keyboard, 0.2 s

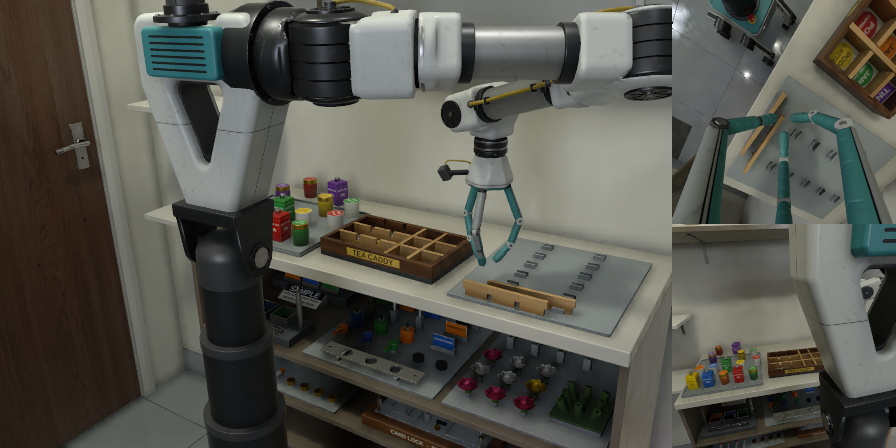R 265 516 1143, 0 100 0, 54 0 84, 24, tips 0 -18 199, 16 9 199, -16 9 199. Base. Camera 604, -2 36 93, 100 4 0

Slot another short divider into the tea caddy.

> d15 f7 s24 e3
